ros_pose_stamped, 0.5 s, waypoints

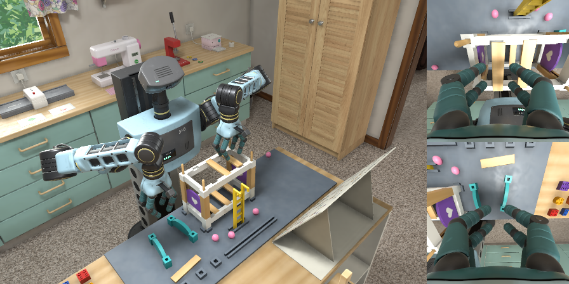R 411 -264 200, 0 -1 -100, -2 -100 1, 20, tips 19 -18 131, 19 18 131, -19 18 131, -19 -18 131. L 383 56 230, 0 0 -100, -4 -100 0, 37, tips 19 26 131, 19 -27 131, -19 -28 131, -19 27 131. Base. Camera 1069 -591 923, -63 53 -57, 66 75 -4
right_pose: {position: {x: 0.4112, y: -0.2637, z: 0.2003}, orientation: {x: 1.000, y: -0.008, z: 0.000, w: 0.003}}
right_gripper: {position: 0.0203}
right_thumb: {thumb_x: 0.0186, thumb_y: -0.0184, thumb_z: 0.1310}
right_index: {index_x: 0.0186, index_y: 0.0181, index_z: 0.1312}
right_middle: {middle_x: -0.0186, middle_y: 0.0184, middle_z: 0.1311}
right_ring: {ring_x: -0.0186, ring_y: -0.0180, ring_z: 0.1310}
left_pose: {position: {x: 0.3829, y: 0.0559, z: 0.2304}, orientation: {x: 1.000, y: -0.018, z: 0.000, w: 0.001}}
left_gripper: {position: 0.0375}
left_thumb: {thumb_x: 0.0185, thumb_y: 0.0263, thumb_z: 0.1312}
left_index: {index_x: 0.0186, index_y: -0.0273, index_z: 0.1314}
left_middle: {middle_x: -0.0186, middle_y: -0.0276, middle_z: 0.1312}
left_ring: {ring_x: -0.0186, ring_y: 0.0272, ring_z: 0.1313}
base: {forward: 0.0000, left: 0.0000, turn_left: 0.000}

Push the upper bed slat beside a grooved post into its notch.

right_pose: {position: {x: 0.4110, y: -0.2637, z: 0.2004}, orientation: {x: 1.000, y: -0.008, z: 0.000, w: 0.004}}
right_gripper: {position: 0.0204}
right_thumb: {thumb_x: 0.0185, thumb_y: -0.0182, thumb_z: 0.1311}
right_index: {index_x: 0.0186, index_y: 0.0190, index_z: 0.1312}
right_middle: {middle_x: -0.0186, middle_y: 0.0189, middle_z: 0.1311}
right_ring: {ring_x: -0.0186, ring_y: -0.0186, ring_z: 0.1310}
left_pose: {position: {x: 0.3831, y: 0.0560, z: 0.2103}, orientation: {x: 1.000, y: -0.018, z: -0.001, w: 0.002}}
left_gripper: {position: 0.0176}
left_thumb: {thumb_x: 0.0185, thumb_y: 0.0166, thumb_z: 0.1312}
left_index: {index_x: 0.0186, index_y: -0.0162, index_z: 0.1313}
left_middle: {middle_x: -0.0186, middle_y: -0.0183, middle_z: 0.1312}
left_ring: {ring_x: -0.0186, ring_y: 0.0178, ring_z: 0.1312}
base: {forward: 0.0002, left: 0.0000, turn_left: 0.000}
